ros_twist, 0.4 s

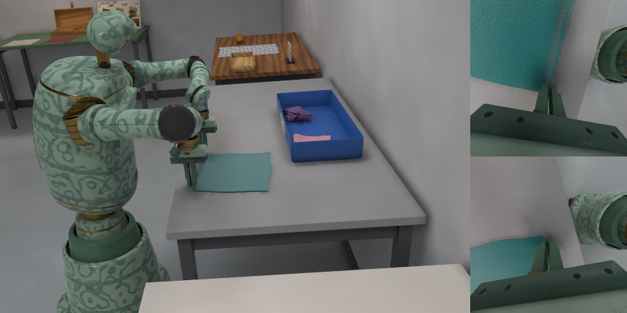R 369 -144 824, 0 -10 -99, -99 15 -2, 6. L 398 93 826, -1 -10 -99, -99 13 -1, 5. Base. Camera 512 -1419 1510, 0 90 -43, 100 -3 -7

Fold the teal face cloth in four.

right_twist: {linear: {x: 0.121, y: -0.016, z: 0.144}, angular: {x: 0.02, y: 0.21, z: -0.02}}
right_gripper: {position: 0.003}
left_twist: {linear: {x: 0.126, y: -0.019, z: 0.142}, angular: {x: 0.02, y: 0.19, z: -0.02}}
left_gripper: {position: 0.003}
cmd_vel: {linear: {x: 0.000, y: 0.000}, angular: {z: 0.000}}
